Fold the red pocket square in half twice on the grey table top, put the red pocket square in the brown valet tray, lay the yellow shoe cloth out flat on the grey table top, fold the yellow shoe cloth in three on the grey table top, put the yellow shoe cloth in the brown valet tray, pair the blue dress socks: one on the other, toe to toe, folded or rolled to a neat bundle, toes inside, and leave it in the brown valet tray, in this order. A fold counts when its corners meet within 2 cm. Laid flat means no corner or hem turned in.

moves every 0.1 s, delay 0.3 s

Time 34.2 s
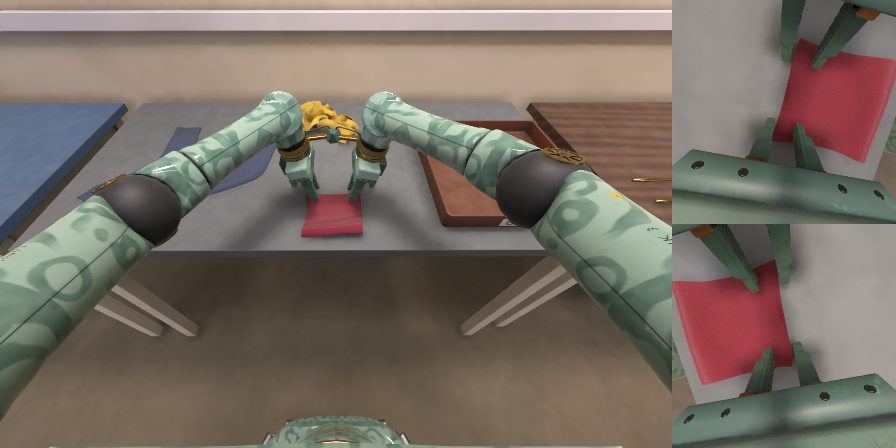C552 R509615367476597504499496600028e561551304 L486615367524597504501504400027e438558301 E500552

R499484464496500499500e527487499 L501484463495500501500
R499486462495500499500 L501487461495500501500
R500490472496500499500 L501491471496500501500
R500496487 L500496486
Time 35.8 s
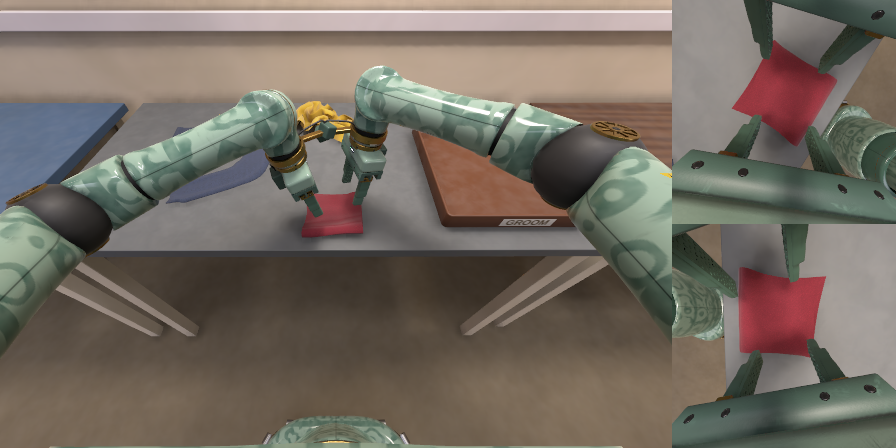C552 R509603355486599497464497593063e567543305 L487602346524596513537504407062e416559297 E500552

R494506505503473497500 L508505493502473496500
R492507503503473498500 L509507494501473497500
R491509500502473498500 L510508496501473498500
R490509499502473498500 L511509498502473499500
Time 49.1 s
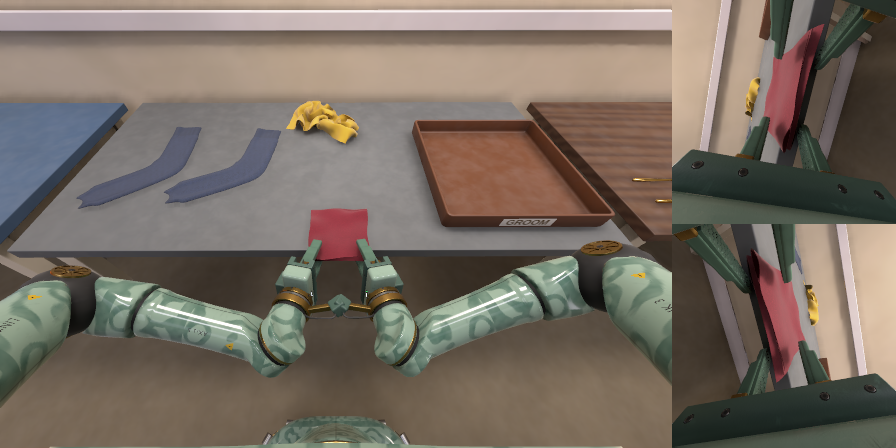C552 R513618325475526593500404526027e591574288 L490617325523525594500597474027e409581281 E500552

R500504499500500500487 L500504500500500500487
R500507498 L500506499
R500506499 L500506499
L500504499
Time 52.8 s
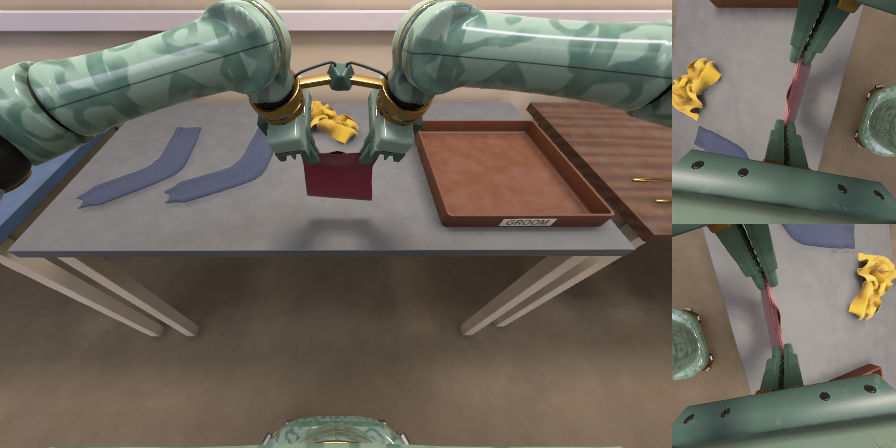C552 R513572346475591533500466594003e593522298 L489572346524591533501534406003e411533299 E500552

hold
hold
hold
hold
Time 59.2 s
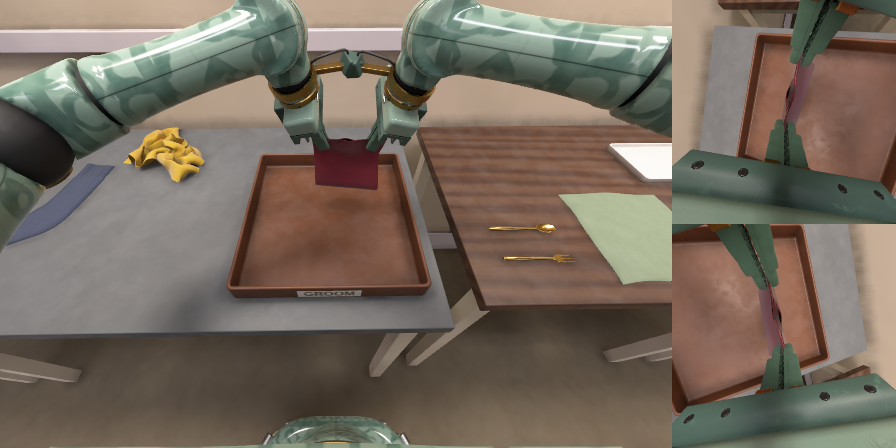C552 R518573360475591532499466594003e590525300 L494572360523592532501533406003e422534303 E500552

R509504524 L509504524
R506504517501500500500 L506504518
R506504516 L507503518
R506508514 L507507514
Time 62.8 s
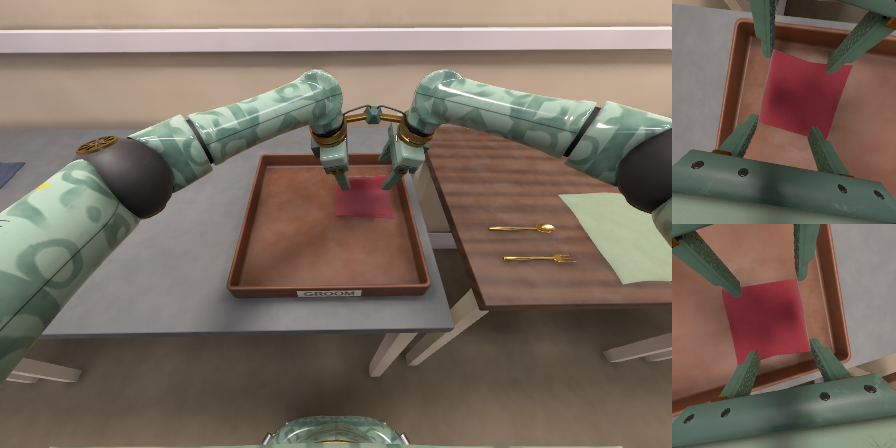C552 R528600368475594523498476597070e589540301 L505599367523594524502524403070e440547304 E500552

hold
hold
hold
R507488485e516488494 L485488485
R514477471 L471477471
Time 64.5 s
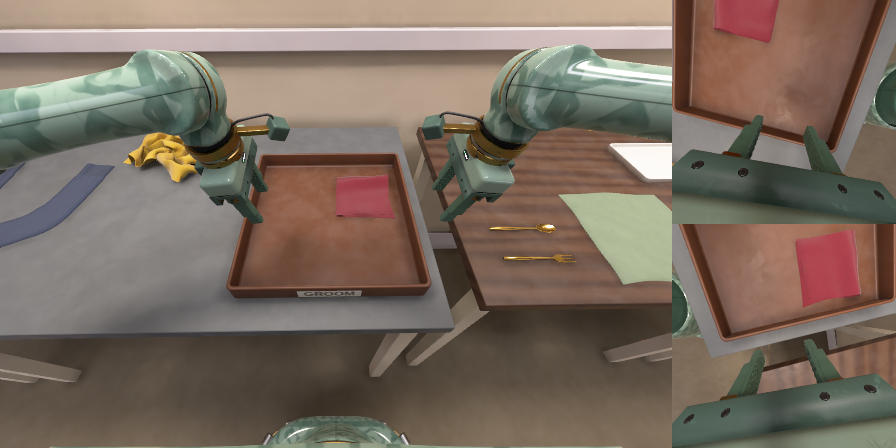C552 R549583327487598513497487599057e617525282 L463583326513598514502514401057e393534289 E500552

R520495458493501494500e512491481 L457494458493499506500
R519495461493500494500e511491482 L461495461493500506500
R512497475496500496500 L476497475495500504500
R505499491 L491499491
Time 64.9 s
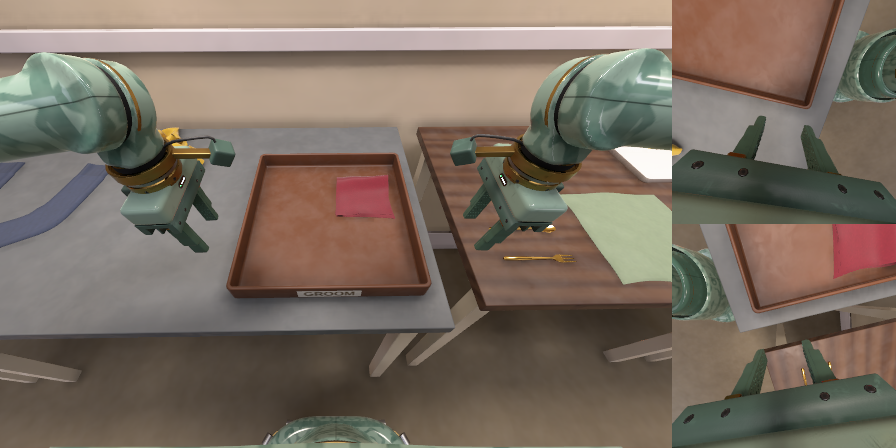C552 R557581309495600505498495600050e623522274 L445581308505600505502505400050e379530275 E500552

hold
hold
hold
B502504500
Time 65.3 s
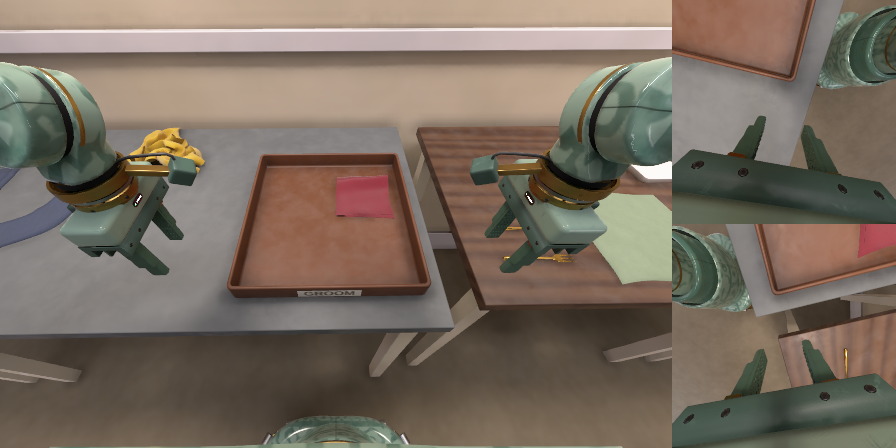C552 R562580301500600501498499600050e627520268 L437580300501600500502500400050e373529266 E500552

B505511501
B509518501
L498500500500500500500 B512526502
B516534502
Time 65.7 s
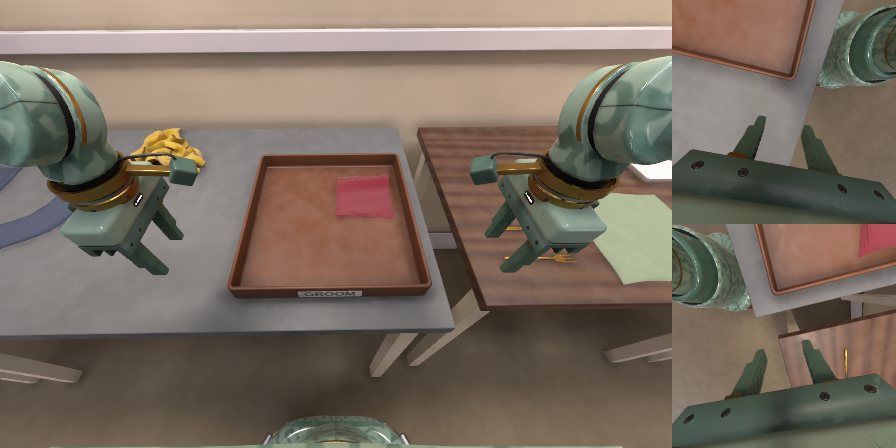C552 R562580301500600500498500600050e627520269 L437580300500600500502500400050e373528266 E500552

B519540503
B521545503
B523550503
B525554504
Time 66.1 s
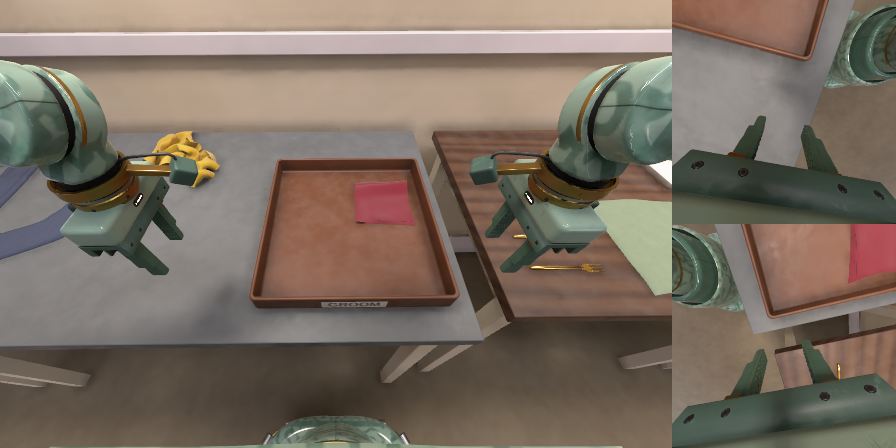C552 R562580301500600500498500600050e629520268 L437580300500600500502500400050e375528265 E500552

B526556504
L499500500 B527557504
B527558504
B527557504
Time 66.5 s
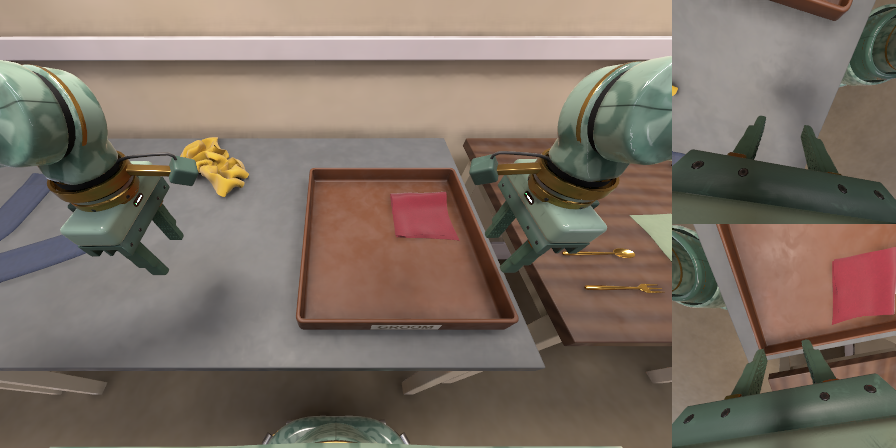C552 R562580301500600500498500600050e630520267 L437580300500600500502500400050e376528265 E500552

B526555504
B524552503
R501500499 B522548503
B520543503
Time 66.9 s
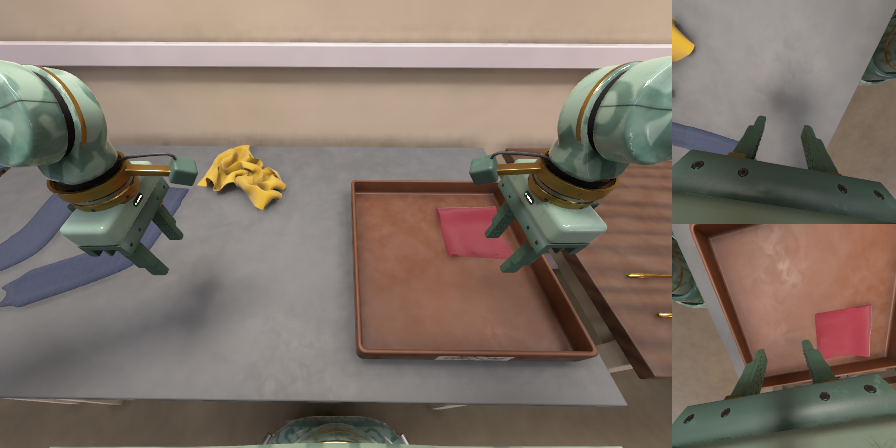C552 R562580301500600500498500600050e630520267 L437580300500600500502500400050e376528265 E500552

B517537503
B514530502
B511523501
B507515501
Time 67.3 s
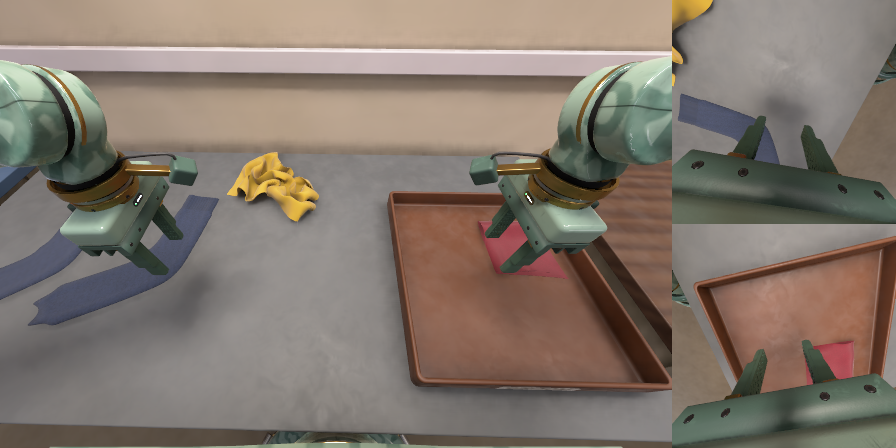C552 R562580301500600500498500600050e629520267 L437580299500600500502500400050e375528265 E500552

hold
R501500499500500500500
hold
hold
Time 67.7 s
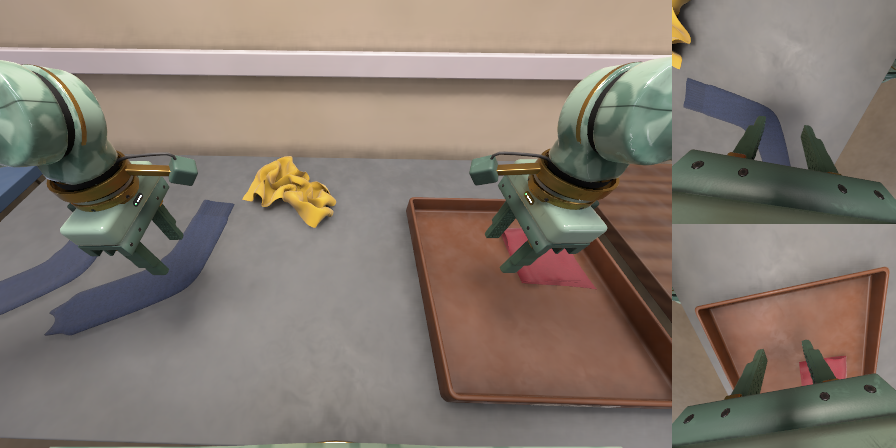C552 R562580301500600500498500600050e628520268 L437580299500600500502500400050e374528266 E500552

R499499500
hold
hold
hold
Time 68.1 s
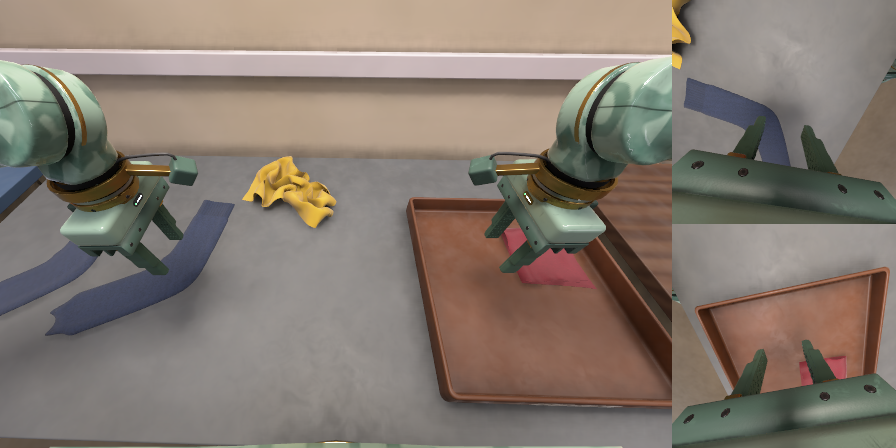C552 R562580301500600500498500600050e627520269 L437580299500600500502500400050e373528266 E500552

hold
R483504511500503500500 L502504517500503500500
R466509523500506500500 L505509533500506500500
R458512529500508500500 L506513542500508500500
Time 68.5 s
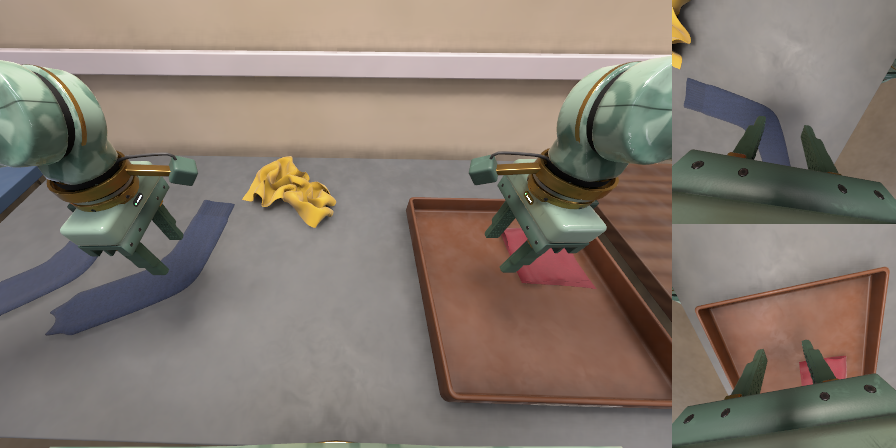C552 R562580301500600500498500600050e627520269 L437580299500600500502500400050e373528266 E500552

R457512528500508500500 L506512542500508500500
R458511527501508500500 L507510540501508500500
R458511527501508501500 L506511540501508500500
R458512528501508501500 L506512541501508500500
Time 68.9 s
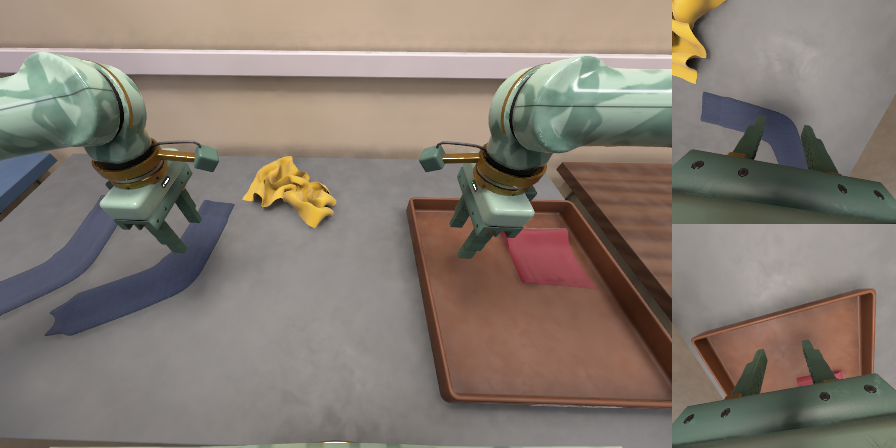C552 R548584310501600499507501600050e617519281 L439584313500600499493499400050e378530272 E500552

R458512528501507501500 L506511541502508500500
R458511527501507501500 L506511541502508499500
R458511527501508501500 L506511541501508500500
R458511528501508501500 L507511541501508500500
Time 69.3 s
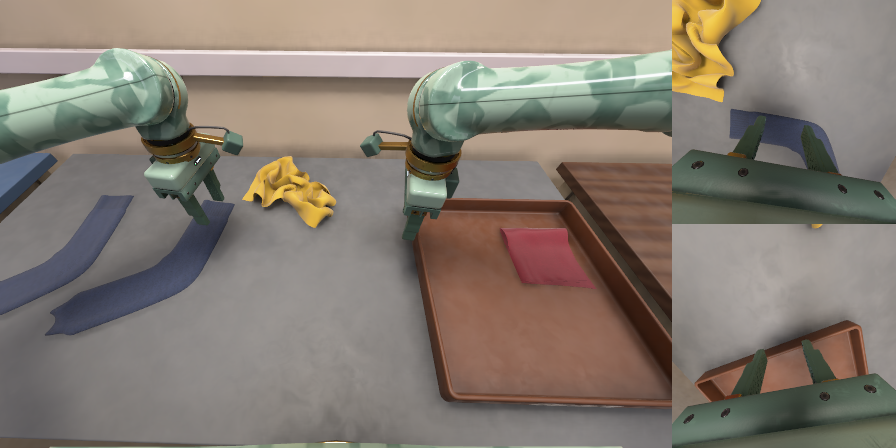C552 R530590322501600499519500598050e599520295 L441589330500600499482499402050e386534283 E500552

R458511528500508500500 L507511541501508500500
R458511527501508500500 L506510541502508500500
R458511527501508501500 L506511541502508500500
R458511528501508501500 L506511541502508500500
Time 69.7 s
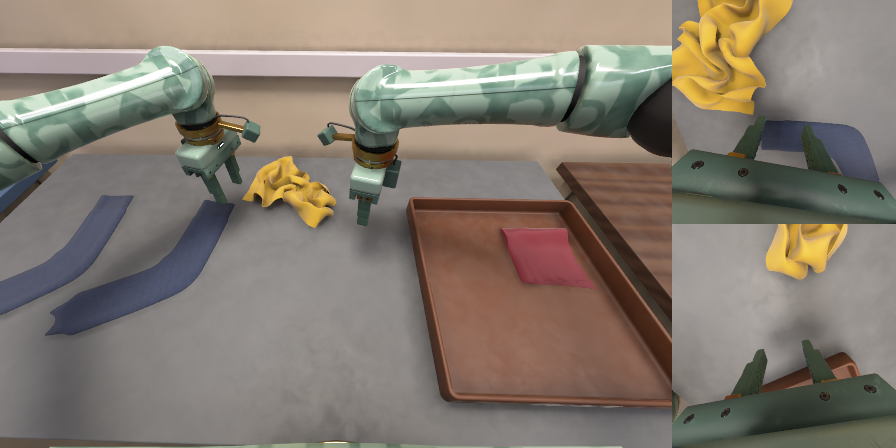C552 R513595334500600499530501595050e579524303 L444594348500600499470499405050e397539291 E500552

R461511526501507501500 L506510538501507500500
R475507516 L504506524501505500500
L502502508502502501500
R499498500
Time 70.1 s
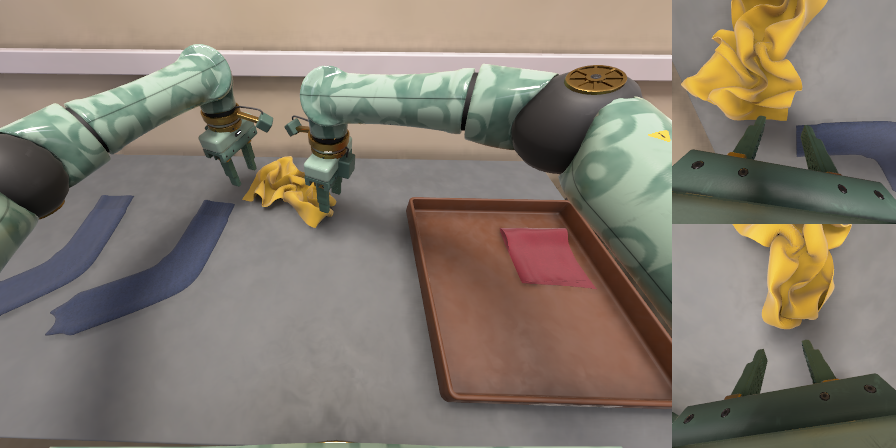C552 R495600346500600499541501591050e556530306 L446599365501600499459499409050e413543299 E500552

R499499499501501500500
R499500500
hold
R500502500 L500502500
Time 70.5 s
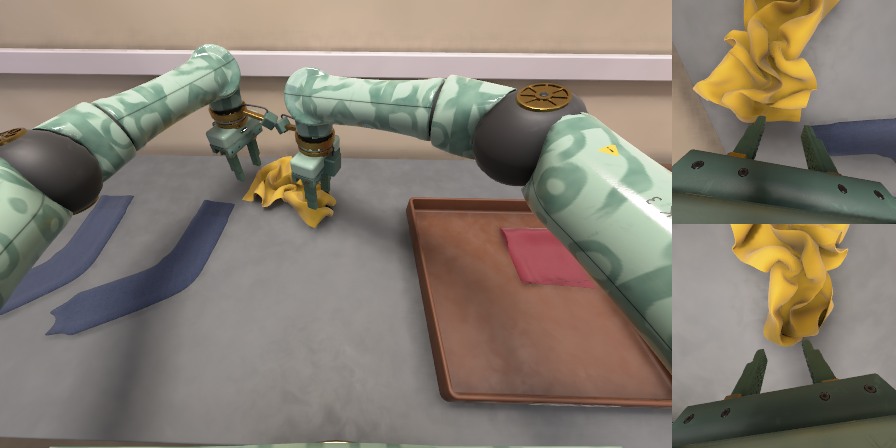C552 R491601348500600499543501590050e547534305 L447600369500600500457500410050e421544302 E500552

R496518502500499500500 L497518500
R492535503 L495535501500499500500
R493535502 L496535501
R497525501 L499524500
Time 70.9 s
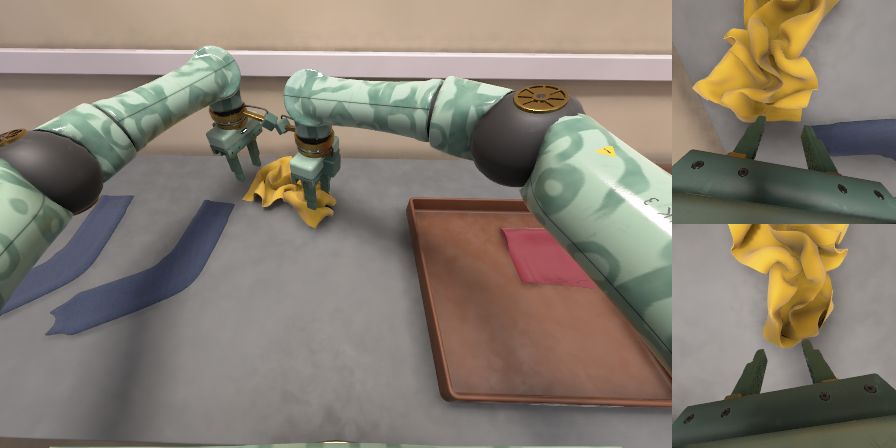C552 R490602349500600500543500590050e547534305 L446602370500600500457500410050e421544302 E500552

R500519499 L501517499
R500517499501500500490 L501516499500500500487
R500511501501500500490 L500511500
R500506499500500500490 L500504501501500500488
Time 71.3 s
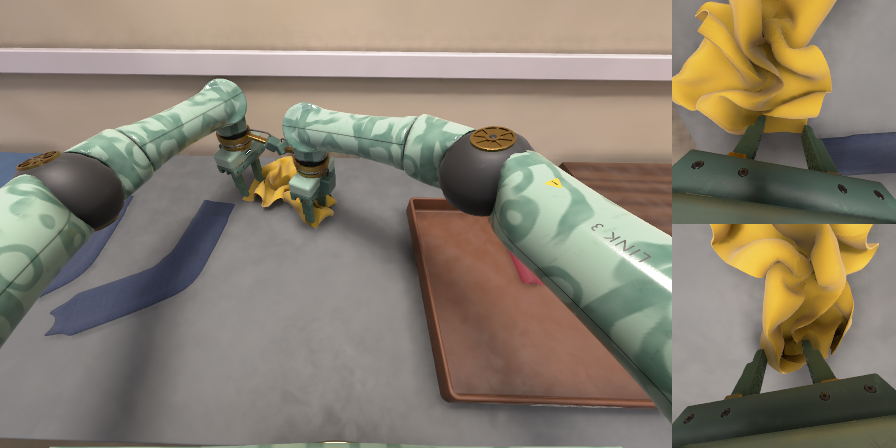C552 R488615350500600499543501590050e541543303 L445615370500600500458500409050e424550301 E500552

R500506500499500500490
R500507500499500501490 L500503502500500500490
R500506500499500501490 L501503502500500500490
R500506500499499500490 L501502502500500500492
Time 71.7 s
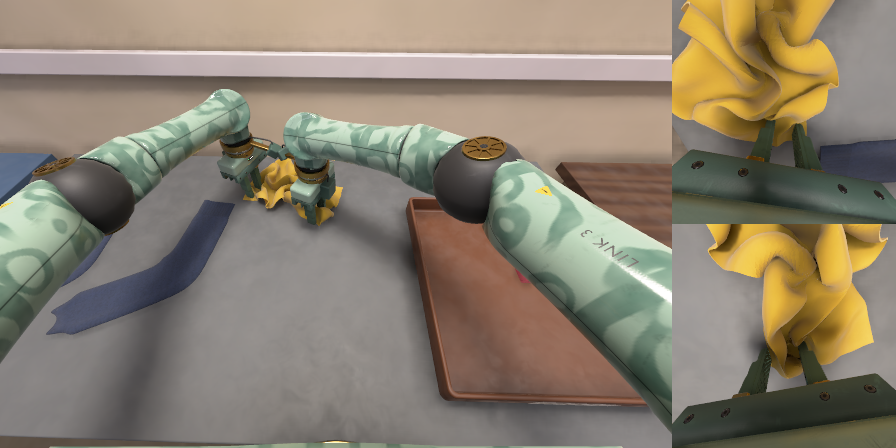C552 R488618351501600501543499590030e539546303 L445618370500600500458500409025e426552302 E500552

R500506500499499500490 L501503502500500499492
R500507500499500501490 L501503502500500499493
R500507500499500501494 L501503502500500500500
R500506499499500500495 L501502502
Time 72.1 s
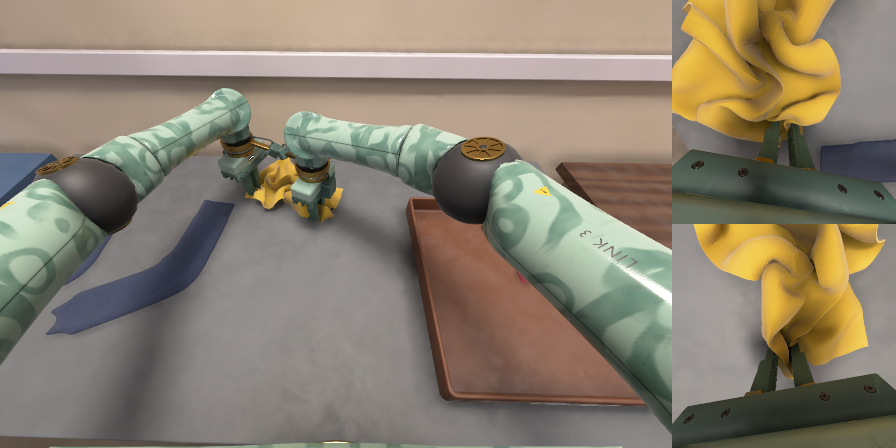C552 R488618351501600501542499591012e539546302 L445618371500600500458500409005e427552302 E500552

R500506500 L500502501
L500502501500500500495
hold
R500506500500500500490
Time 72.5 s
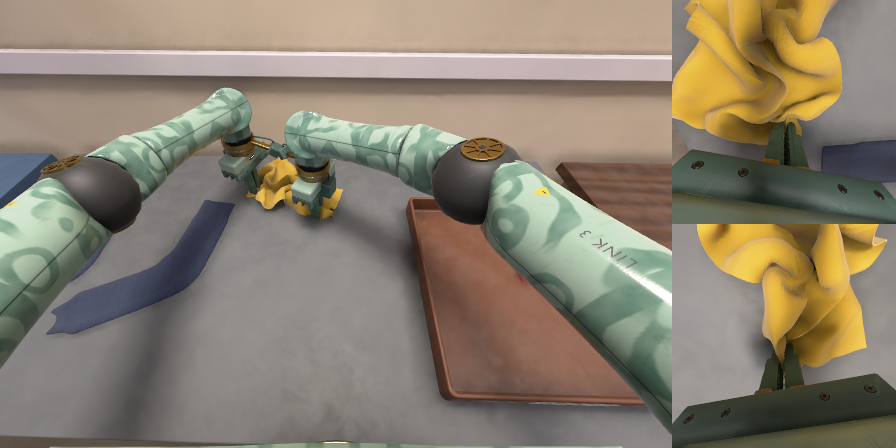C552 R488618351500600500542500591005e539546302 L446618371500600500457500410003e428552302 E500552

L500502500
hold
hold
R507489494500496500500e520485507 L502485489500496499500e474493496
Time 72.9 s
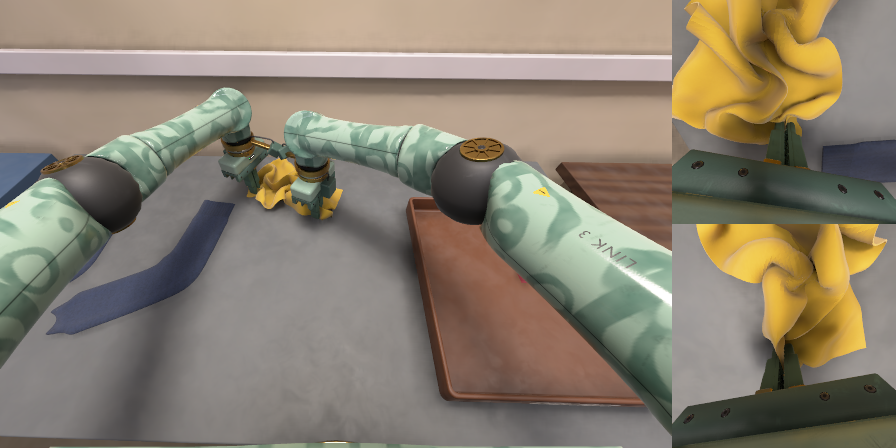C552 R488617351500600500543500591004e539546302 L446618371500600500457500410002e428552302 E500552

R514472486500493500500e537471512 L505468477500493499500e455485492
R518459482499492501500e542465509 L505457468499492500500
R519455480499491500500 L506455466499491500500
R519456480499491500500 L505457467498491500500
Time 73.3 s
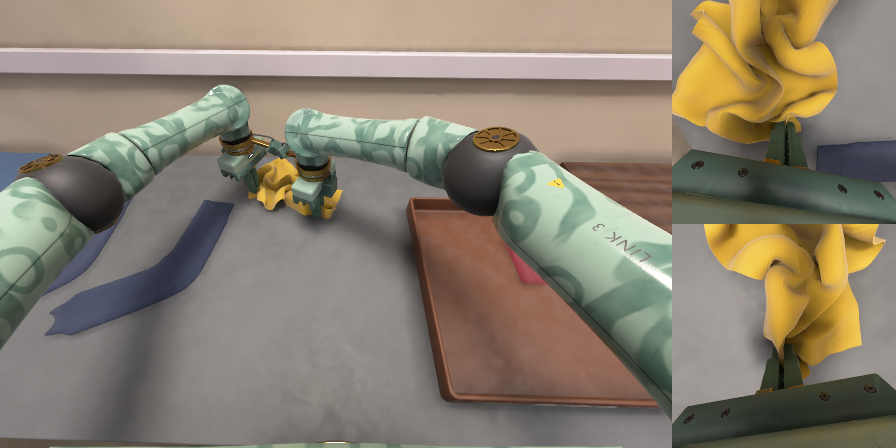C552 R490614349501600501539499592003e542543302 L446614368500600501461501408002e423551301 E500552

R519458478499491500500 L506459466498491499500
R521462475499492500500 L508462462498492499500
R524466470499492499500 L509466458499493500500
R527471466499493499500 L510472455499493500500
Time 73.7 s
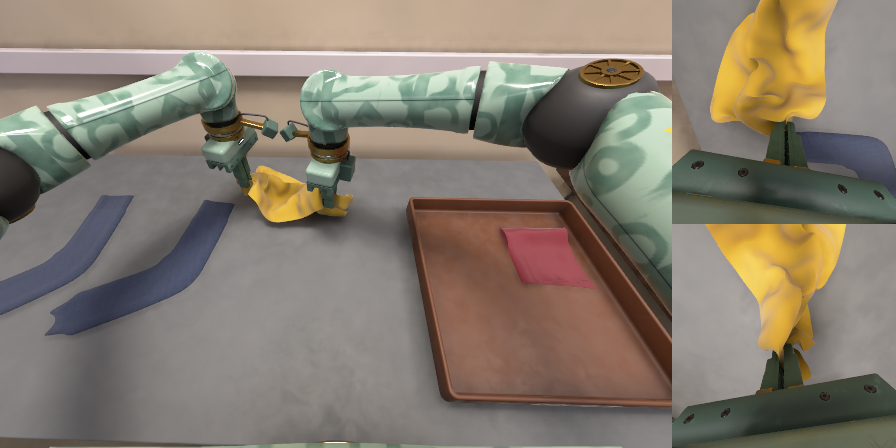C552 R498596341499600501528499596003e559529306 L449596355500600501473501404002e407542297 E500552

R528475463499494499500 L511476453498494500500
R529478462499494500500 L512478451498494500500
R529479461499494500500 L512479451499494501500
R529479461499494499500 L512479451499495500500
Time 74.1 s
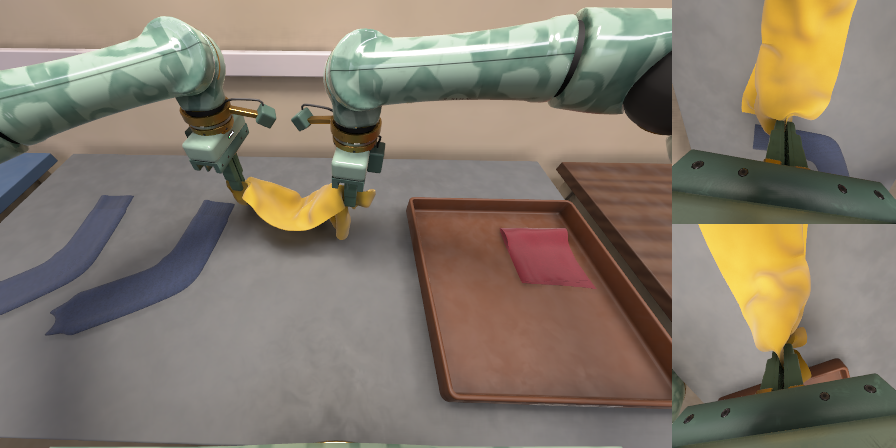C552 R508583328500600501517499598003e574518303 L453583337500600501483501401002e398533292 E500552

R528479461499495499500 L512479451498495500500
R528479461499495499500 L512479451498494500500
R529479461499494499500 L512479451499494500500
R529479460499494499500 L512480451499495500500
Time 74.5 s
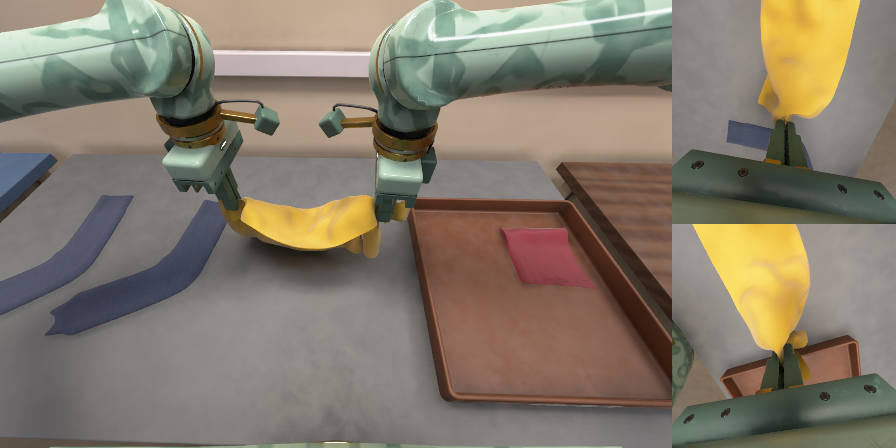C552 R520575313500600501509499600003e589511297 L459574317501600501490501400002e393524288 E500552

R528480462499495499500 L511481453499495501500
R519487475 L507487469
R508495490499498500500 L503495487499498500500
hold
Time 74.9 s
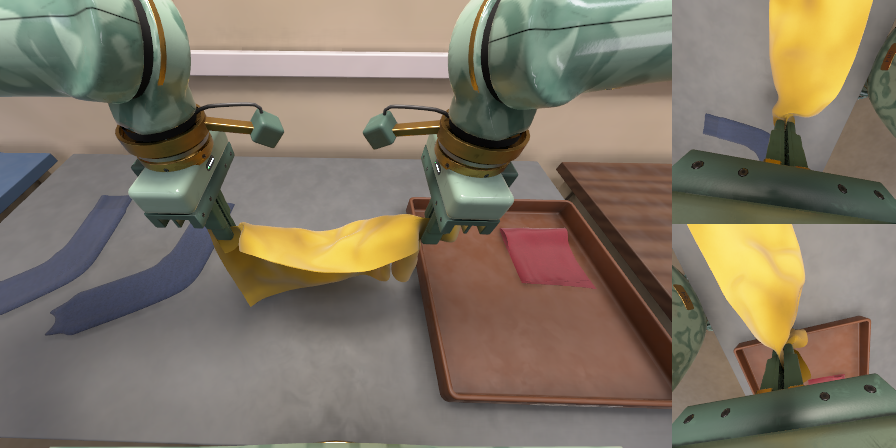C552 R532566296500600501502499600003e602504288 L464565297501600501498501400002e392514285 E500552

R499500500
hold
hold
R500499499 L500499500
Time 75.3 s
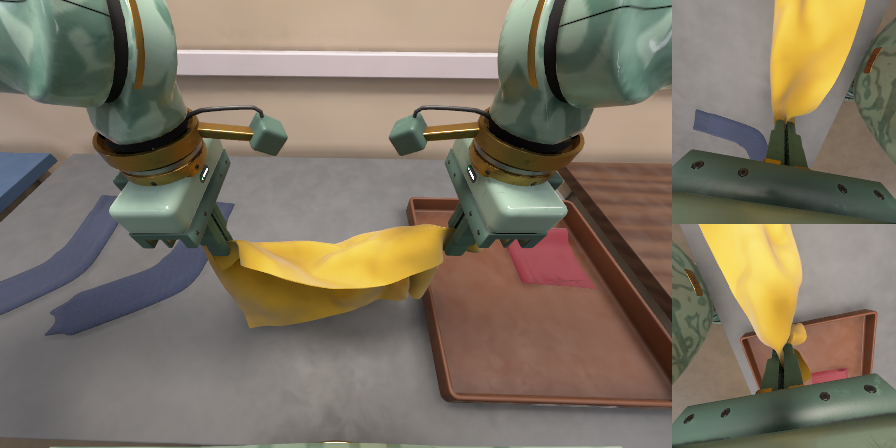C552 R536564292500600500499500600003e608503283 L466563292500600500501500400002e394509284 E500552

R500499499 L500498500
L501498499
hold
hold
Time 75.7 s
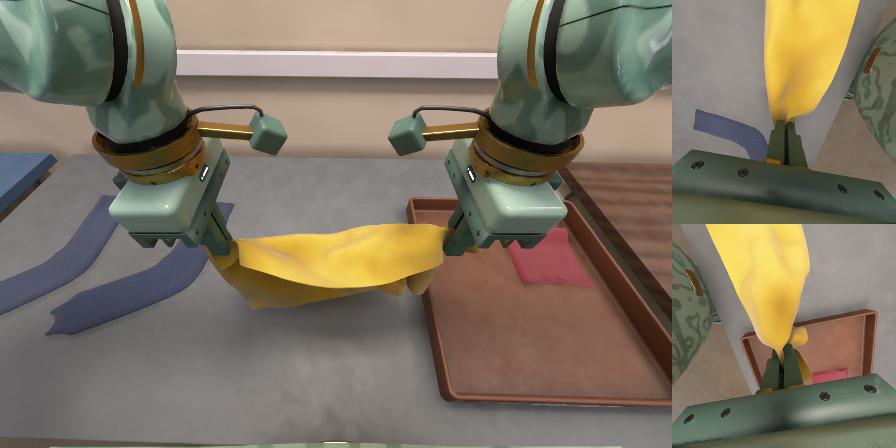C552 R536564292500600500499500600003e607503283 L466563292500600500501500400002e394509284 E500552

hold
hold
hold
hold
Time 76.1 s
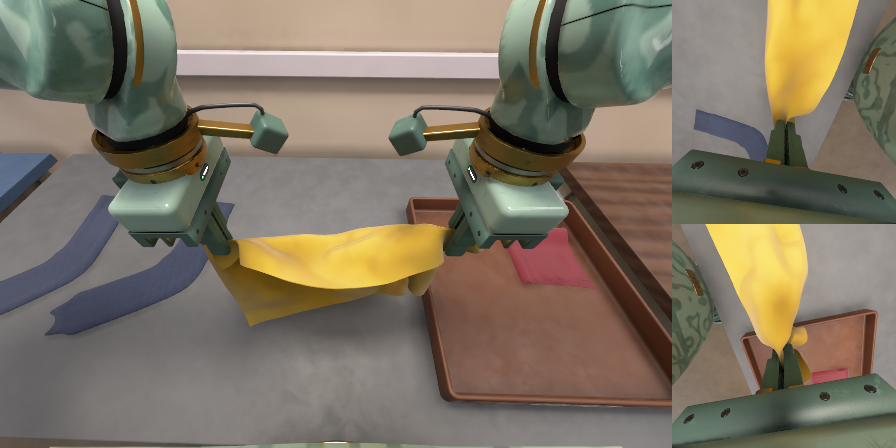C552 R536564292500600500499500600003e607503283 L466563292500600500501500400002e394509284 E500552

hold
hold
hold
hold
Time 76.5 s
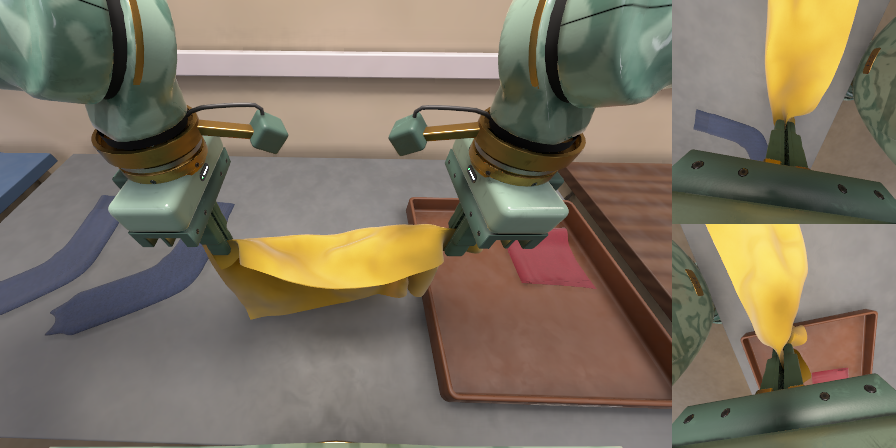C552 R536564292500600500499500600003e607503283 L466563292500600500501500400002e394509285 E500552

hold
hold
hold
hold
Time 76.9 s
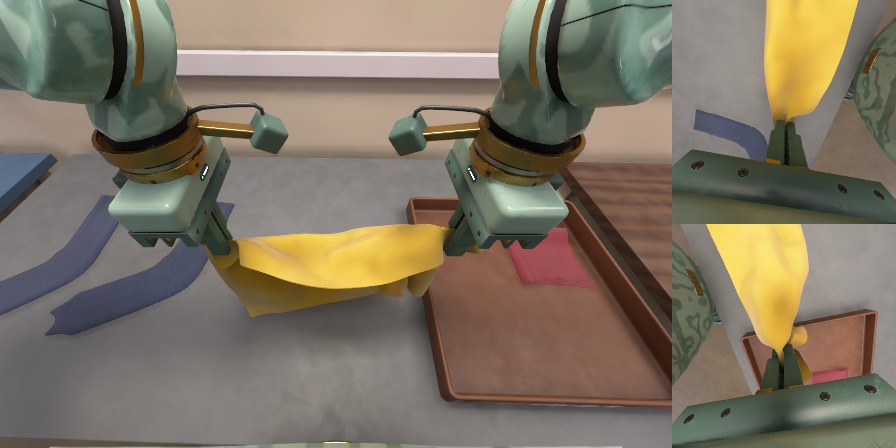C552 R536564292500600500499500600003e607503283 L466563292500600500501500400002e394509285 E500552

hold
hold
hold
hold
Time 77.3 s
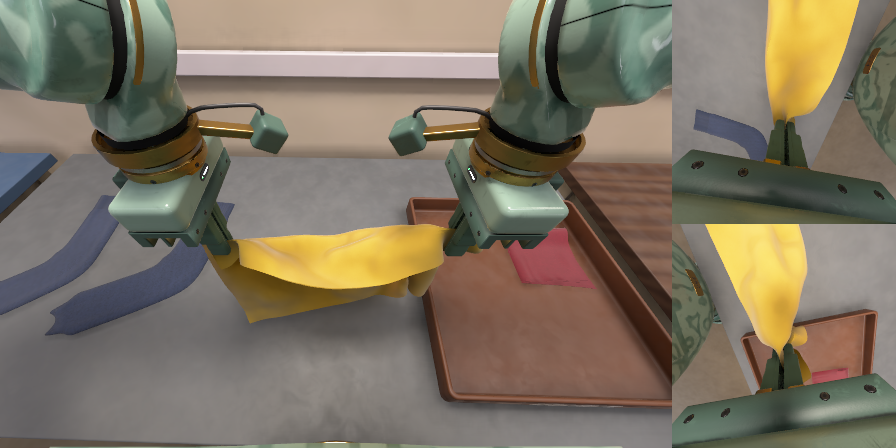C552 R536564292500600500499500600003e607503283 L466563292500600500501500400002e394509285 E500552

hold
hold
hold
hold
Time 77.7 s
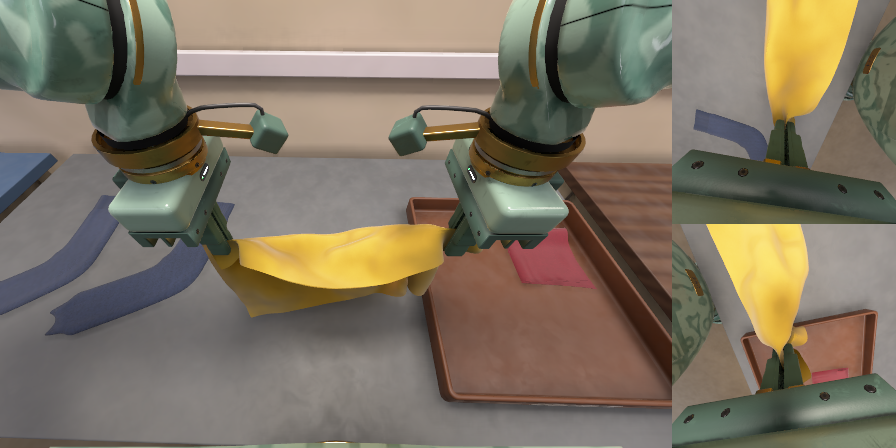C552 R536564292500600500499500600003e607503283 L466563292500600500501500400002e394509285 E500552

hold
B497500500
B488498501
B475496503
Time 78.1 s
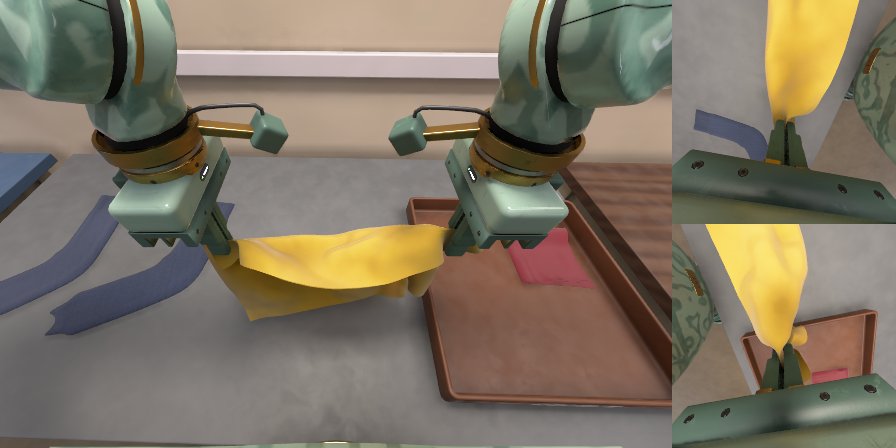C552 R536564292500600500499500600003e607503283 L466563292500600500501500400002e394509285 E500552

B462494504
B452492504
B444491505
B439491506
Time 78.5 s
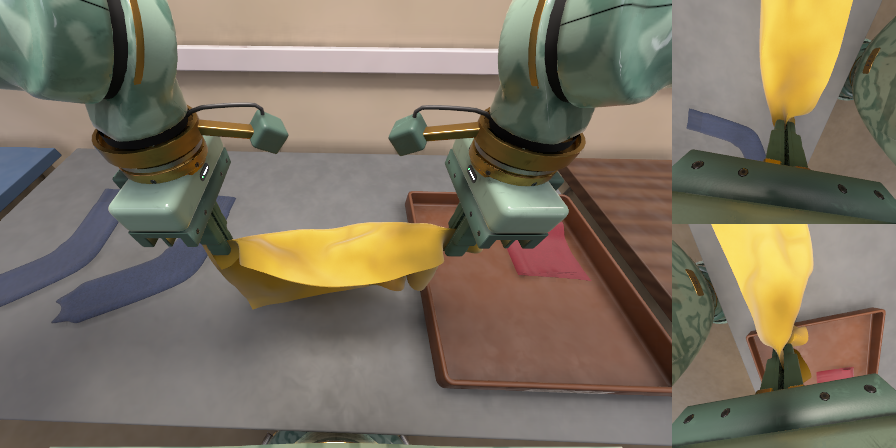C552 R536564292500600500499500600003e607503284 L466563291500600500501500400002e394509286 E500552

B438490506
R500499498 B440490506
B445491505
B453493504
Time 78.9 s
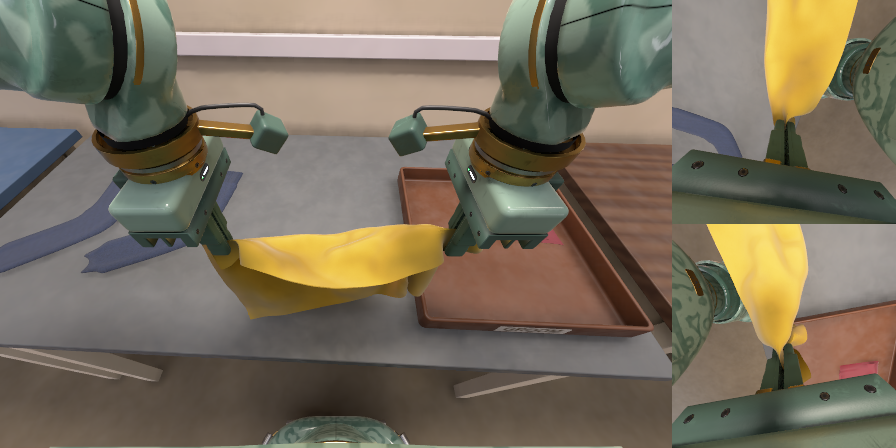C552 R536564292500600500499500600003e607503286 L466563292500600500501500400002e394509288 E500552

B463494504
B476496503
hold
hold
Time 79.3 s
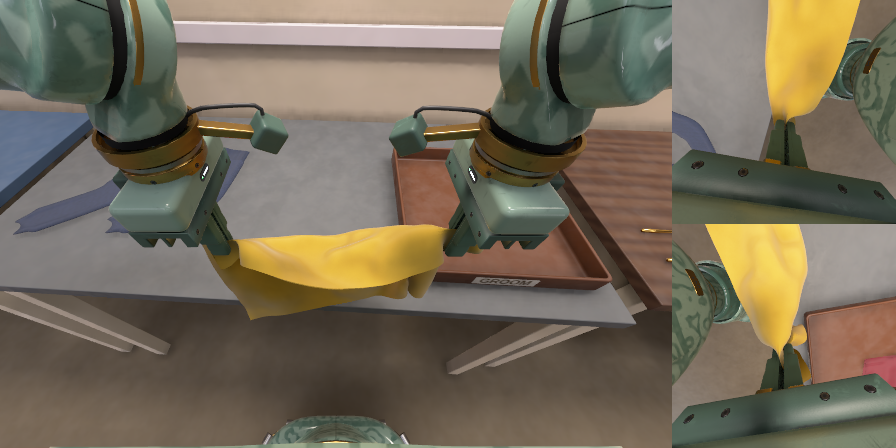C552 R536563292500600500499500600003e607503285 L466563292500600500501500400002e394509287 E500552

hold
hold
hold
hold
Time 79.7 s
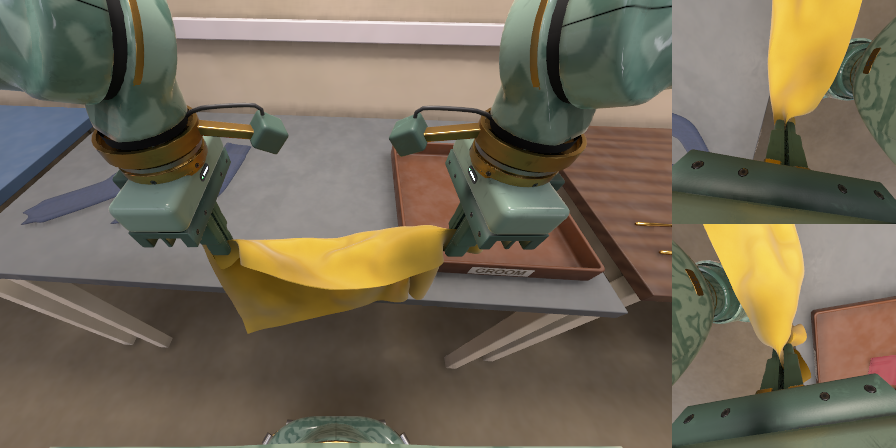C552 R536564292500600500499500600003e608503282 L466563291500600500501500400002e394509284 E500552

hold
hold
hold
hold
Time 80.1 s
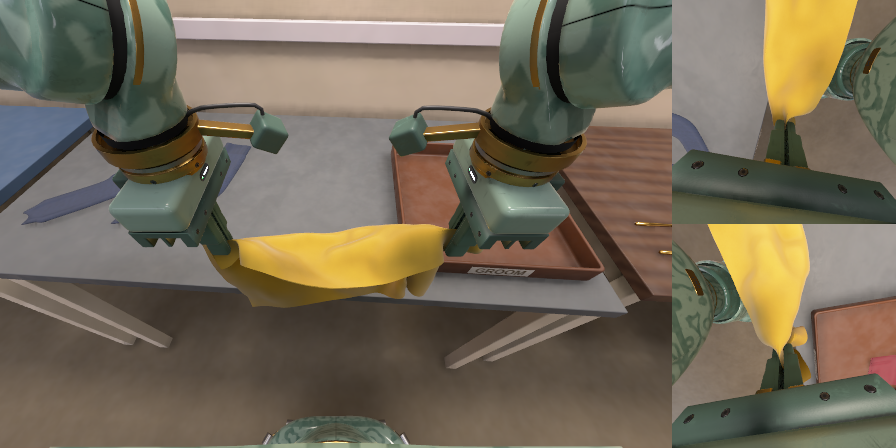C552 R536564292500600500499500600003e608503283 L466563292500600500501500400002e394509284 E500552

hold
hold
hold
hold
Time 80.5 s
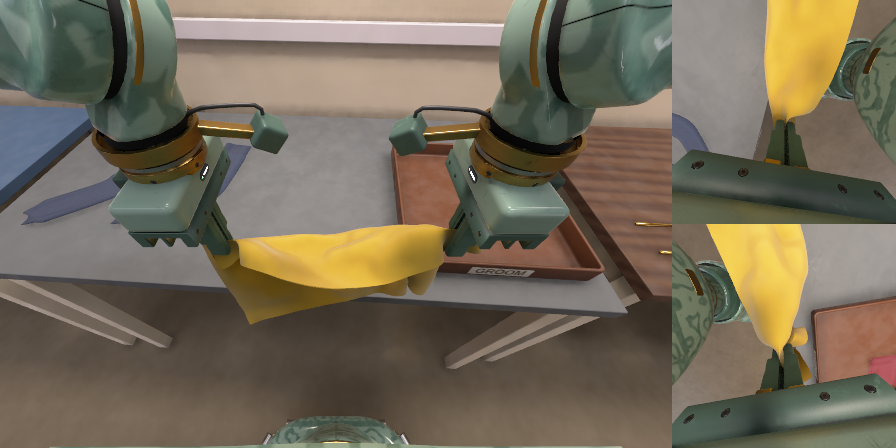C552 R536564292500600500499500600003e607503283 L466563292500600500501500400002e394509285 E500552

hold
hold
hold
hold
